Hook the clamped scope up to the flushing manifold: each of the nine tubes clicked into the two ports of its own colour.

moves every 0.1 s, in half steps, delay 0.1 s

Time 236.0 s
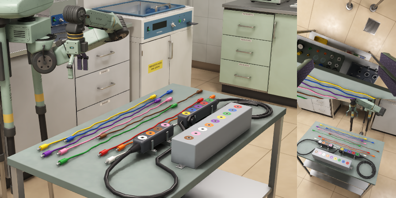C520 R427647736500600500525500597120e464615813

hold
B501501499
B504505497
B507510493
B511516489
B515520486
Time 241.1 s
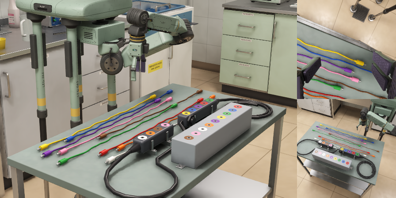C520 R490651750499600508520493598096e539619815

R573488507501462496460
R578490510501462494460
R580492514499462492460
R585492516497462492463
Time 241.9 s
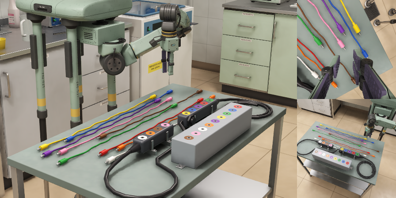C520 R525647757503600507463495593026e537617835

R588500545495464493500
R589502551497462492500
R588506559497462492500
R585512564499464494500
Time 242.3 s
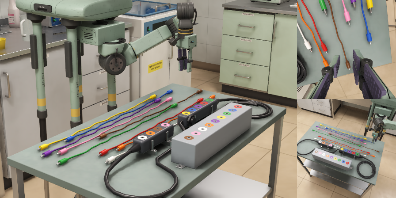C520 R544647767506600505439500579026e536619847

R574524561503466496500
R561532555508466497500
R535524534508478497500
hold
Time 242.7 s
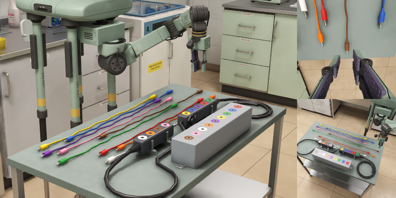C520 R558653779507599509421500561026e534622856

R500500500
hold
R498508496
R488542487500504500500
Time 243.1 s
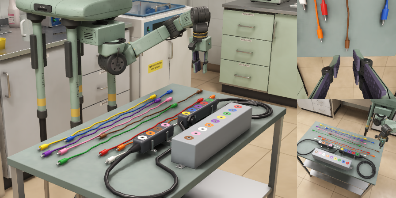C520 R559653780507599510420500560026e533621857

R481580480500506500500
R486592484
R493584493
R498564498498502500500e503524512
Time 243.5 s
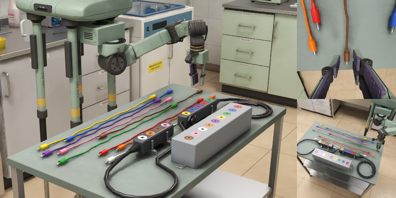C520 R556667777508599510422500562026e536627857

R500546500e495500511
R500526500e493486505
R498512500e492484503
R500506500
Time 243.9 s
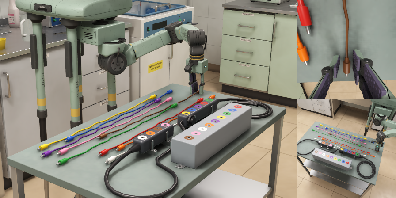C520 R556677777508599509422500563026e535629859

hold
R500506500500500500474
hold
hold
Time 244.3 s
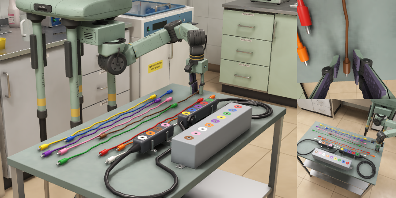C520 R556677777507599509422500563025e535628859

hold
hold
hold
hold
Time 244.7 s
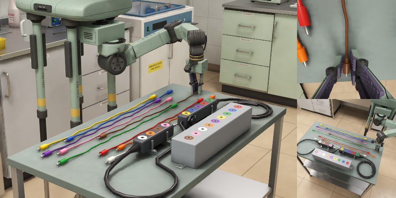C520 R556677777507599509423500563015e535628859

hold
hold
hold
R502484498
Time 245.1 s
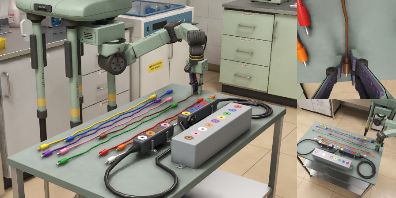C520 R556677777507599509423500563014e535628859

R501460496498498498500
R497436480488490500500
R493424459476484501500
R490430433470480502500
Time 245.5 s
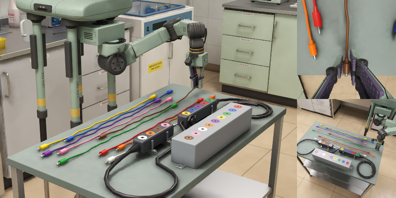C520 R556670775508600506421503561014e534625859

R487440413468480502500
R485450401470480502500
R485458399470480502500
R485464395470478500500e526516448
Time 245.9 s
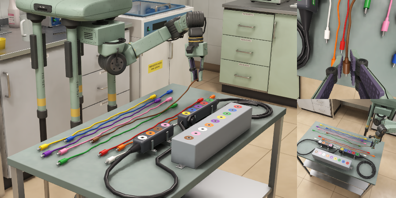C520 R553655755507598483412514545014e535622853

R485472397470478500500e528526448
R486476391468478500500e518510449
R485478395470478500500e508496455
R483478393470478500500
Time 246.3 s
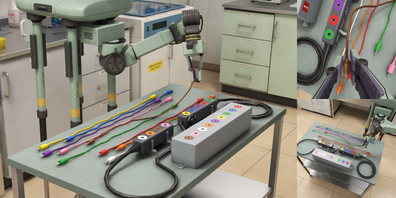C520 R549649733511592463406521526014e540624841

R484482393470478500500
R486484393468476500500e515518440
R485486397469476498500e516526437
R485488395469478498500e506510439
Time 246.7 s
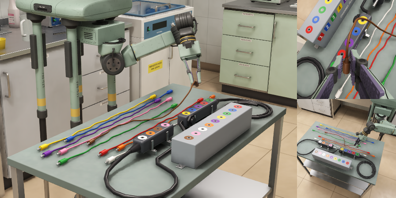C520 R546645710518583447403524504014e541624829

R484488393468476498500e498496438
R485490395469476498500
R485492395469476498500
R484494393469476498500
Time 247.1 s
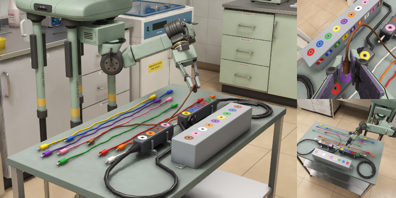C520 R542643687529570434404523482014e541624815

R485496395469476498500e491520416
R484498393469476498500e490540405
R484502391469476498500e482538402
R487504395469476496500
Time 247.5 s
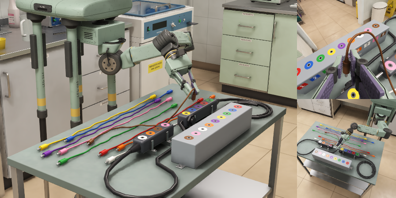C520 R538642664541555427409517461014e539628796

R485502395469476494500
R484508393471478494500e449514402
R486514393471478494500e441518401
R491516398471478492500
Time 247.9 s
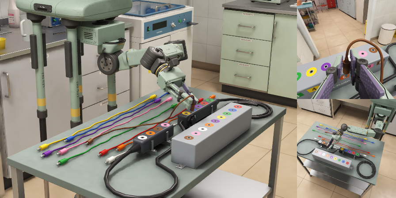C520 R535643642555538425418509444014e530632775

R493526400470478490500
R497540412470480488500e425540417
R502546433472482485500e429528432
R504526465481490490500e457514463
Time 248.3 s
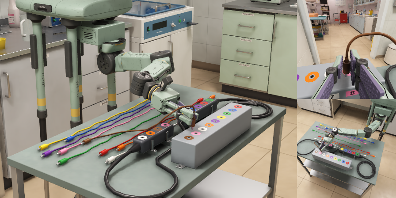C520 R533649622568518429427500431014e515640755

R502514488494496497500
hold
hold
R501494496e494486499
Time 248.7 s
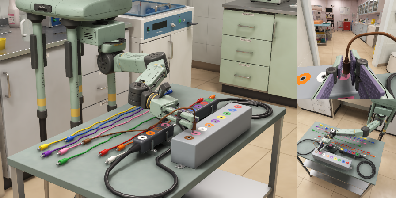C520 R533650619571511430430498429014e509641750

R497478488e479470491
R482474466e446472473
R467484450e424496457
R473496461
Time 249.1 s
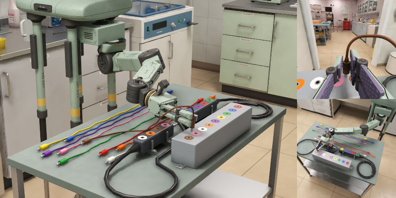C520 R531646614570512430430498429014e503637747

hold
R502498502
hold
hold
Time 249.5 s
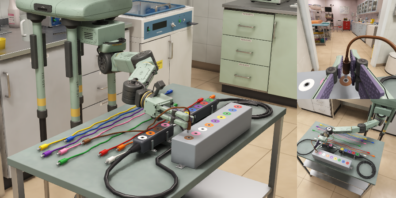C520 R528646611571512430430499429014e496638743

hold
hold
R502510500491500495500e502500502
R504518499485500492500e502502502
R504516499
